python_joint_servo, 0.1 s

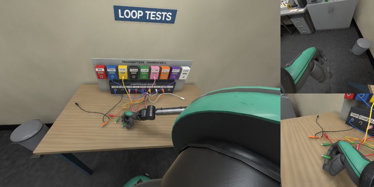R joints -3 69 -31 116 39 -22 61, 403 -216 -3, 3 52 -86, 100 -5 0, 2, tips 18 33 107, 19 58 108, 6 43 74, -10 40 66, -21 39 60. L joints 55 99 -63 129 51 -69 129, 423 416 176, 37 -26 -89, -25 -95 17, 10, tips 18 -29 106, 18 -65 108, 6 -44 74, -10 -41 66, -22 -39 60. Torso joints 294. Base. Head -41 37. Camera 99 -56 559, 56 -52 -64, -65 -76 5
right.servo_j([-0.044, 1.204, -0.542, 2.017, 0.686, -0.383, 1.071])
right.gripper.move(0.002)
right.move_thumb(0.018, 0.033, 0.107)
right.move_index(0.019, 0.058, 0.108)
right.move_middle(0.006, 0.043, 0.074)
right.move_ring(-0.010, 0.040, 0.066)
right.move_little(-0.021, 0.039, 0.060)
left.servo_j([0.956, 1.728, -1.101, 2.255, 0.887, -1.197, 2.246])
left.gripper.move(0.010)
left.move_thumb(0.018, -0.029, 0.106)
left.move_index(0.018, -0.065, 0.108)
left.move_middle(0.006, -0.044, 0.074)
left.move_ring(-0.010, -0.041, 0.066)
left.move_little(-0.022, -0.039, 0.060)
torso.move(0.294)
base.move(0.000, 0.000, 0.000)
head.move(-0.708, 0.644)

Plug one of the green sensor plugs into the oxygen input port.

right.servo_j([-0.044, 1.202, -0.544, 2.016, 0.684, -0.382, 1.070])
right.gripper.move(0.000)
right.move_thumb(0.019, 0.045, 0.100)
right.move_index(0.021, 0.046, 0.100)
right.move_middle(0.006, 0.043, 0.071)
right.move_ring(-0.010, 0.040, 0.063)
right.move_little(-0.021, 0.039, 0.058)
left.move_thumb(0.018, -0.030, 0.107)
left.move_middle(0.006, -0.043, 0.074)
left.move_ring(-0.010, -0.041, 0.065)
left.move_little(-0.021, -0.039, 0.060)
